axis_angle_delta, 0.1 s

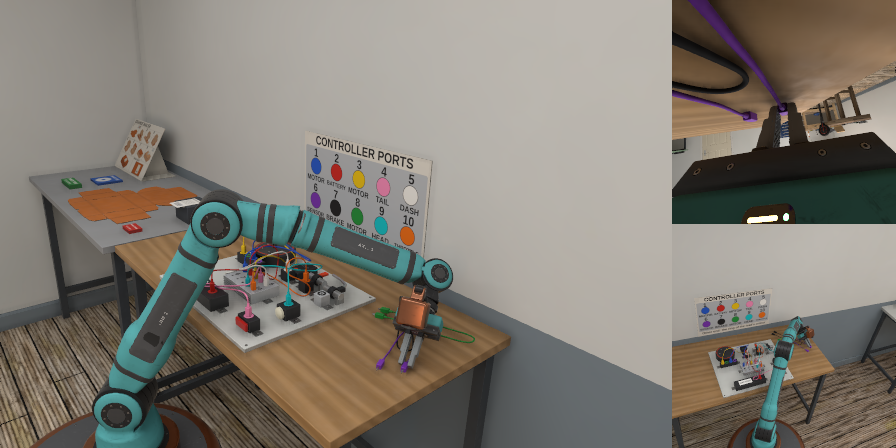R 445 -643 18, -73 -20 -66, 27 -96 -1, 12. Base. Camera -463 -1189 725, 72 61 -33, 66 -75 3

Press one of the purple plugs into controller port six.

position: 0.3 1.1 2.9; rotation: -0.13 -0.02 0.99 3.3; gripper: 0.0
base: 0.0 0.0 0.0
